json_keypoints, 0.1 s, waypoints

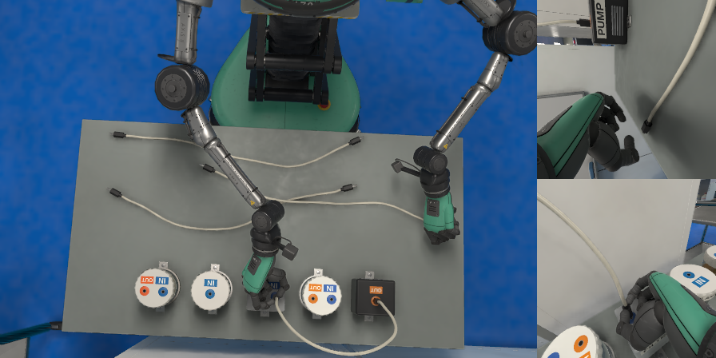R 746 -22 118, 52 51 -68, 70 -72 0, 3, tips 18 34 107, 18 58 108, 7 45 62, -11 43 56, -22 42 50. L 554 402 43, 23 69 -68, -95 31 0, 14, tips 17 -26 106, 17 -67 108, 6 -43 74, -10 -40 66, -22 -39 60. Base. Camera 677 -68 1474, -15 1 -99, -5 100 2
{"right": {"points": [683.2, -82.9, 199.7, 738.0, -13.7, 117.6, 753.8, -29.9, 117.6], "thumb": [18.3, 33.8, 106.7], "index": [18.3, 58.1, 108.2], "middle": [6.7, 44.9, 62.1], "ring": [-10.6, 42.9, 55.6], "little": [-22.0, 42.1, 50.3]}, "left": {"points": [526.4, 318.8, 125.5, 537.7, 407.3, 43.5, 569.8, 396.6, 43.4], "thumb": [17.5, -26.5, 106.4], "index": [17.2, -67.4, 107.7], "middle": [6.3, -43.2, 74.4], "ring": [-10.1, -40.5, 66.2], "little": [-21.5, -39.1, 59.7]}, "base": [0.0, 0.0, 0.000]}

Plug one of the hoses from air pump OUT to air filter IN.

{"right": {"points": [683.0, -81.7, 200.0, 739.0, -14.0, 117.7, 753.1, -28.7, 117.8], "thumb": [19.3, 48.3, 98.2], "index": [21.8, 44.1, 98.7], "middle": [6.7, 45.5, 61.4], "ring": [-10.6, 43.9, 54.6], "little": [-22.2, 42.8, 50.0]}, "left": {"points": [527.1, 318.7, 126.3, 538.2, 406.9, 43.8, 570.8, 396.3, 44.0], "thumb": [17.6, -26.4, 106.5], "index": [17.0, -67.9, 107.4], "middle": [6.3, -43.3, 73.9], "ring": [-10.1, -40.6, 66.2], "little": [-21.3, -39.2, 59.8]}, "base": [0.0, 0.1, 0.001]}
